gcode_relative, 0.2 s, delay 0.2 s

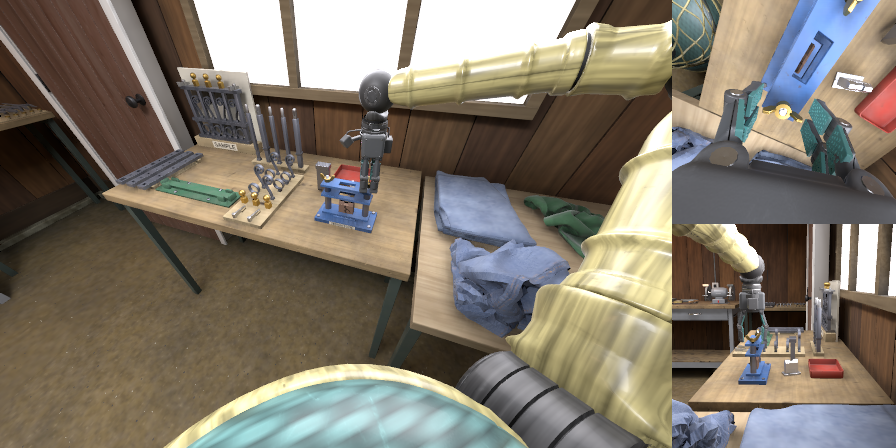R 628 -331 163, 0 0 -100, 89 -46 0, 62. Base. Head -21 42. Camera 128 -31 515, 69 -27 -67, -37 -93 0

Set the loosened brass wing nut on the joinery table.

G91 G1 X-0.4 Y-0.1 Z-0.1 A0.0 B0.0 C0.0 S23.5
